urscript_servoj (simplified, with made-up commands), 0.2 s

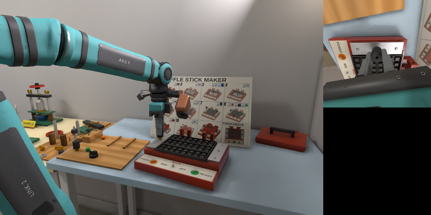R joints 30 -20 125 0 76 68, 387 -192 90, 0 0 -100, 99 -14 0, 23. Camera -349 -310 368, 96 14 -24, 14 -99 -2
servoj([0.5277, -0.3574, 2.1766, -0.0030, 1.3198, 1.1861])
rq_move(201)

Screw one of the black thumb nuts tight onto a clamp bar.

servoj([0.5270, -0.3594, 2.1800, 0.0037, 1.3161, 1.7481])
rq_move(255)
